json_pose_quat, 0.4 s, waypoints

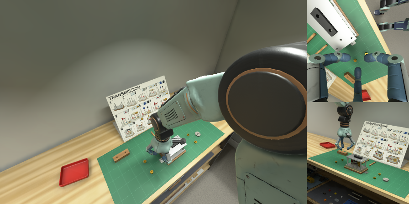R 360 131 119, 1 0 -100, -80 60 -1, 35, tips 0 -28 133, 21 12 133, -21 12 133. Base. Camera 56 201 724, 75 -8 -66, -11 -99 0
{"arm": {"position": [0.360, 0.131, 0.119], "rotation": [0.005, -0.449, 0.893, -0.001], "gripper": 0.035, "thumb": [0.000, -0.028, 0.133], "index": [0.021, 0.012, 0.133], "middle": [-0.021, 0.012, 0.133]}, "base": [0.000, 0.000, 0.000]}

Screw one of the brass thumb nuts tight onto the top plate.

{"arm": {"position": [0.330, 0.172, 0.086], "rotation": [0.004, -0.544, 0.839, 0.001], "gripper": 0.029, "thumb": [0.000, -0.024, 0.133], "index": [0.018, 0.011, 0.131], "middle": [-0.018, 0.010, 0.131]}}
